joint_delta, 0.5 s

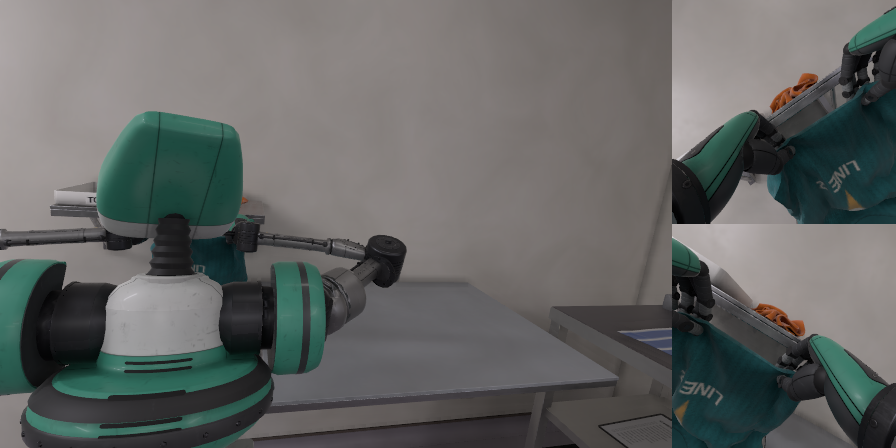R joints 120 55 -89 135 25 -72 90, 562 -78 1082, 70 16 -70, 70 3 71, 2, tips 13 43 122, 25 58 126, 4 63 127, -12 57 120, -28 54 109. L joints 126 60 -96 135 25 -59 86, 562 78 1083, 69 -22 -69, -67 16 -73, 0, tips 23 -47 122, 15 -61 126, 3 -54 125, -12 -49 122, -28 -52 109. Torso joints 158. Base. Camera -520 -100 1354, 95 -26 -19, -25 -96 9

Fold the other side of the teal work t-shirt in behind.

R496497497491496507500498t506527486i496481492m500486494r501499500l500500500 L496496497491496505501500t497476486i504523491m501508496r500500500l500499500 B434500497
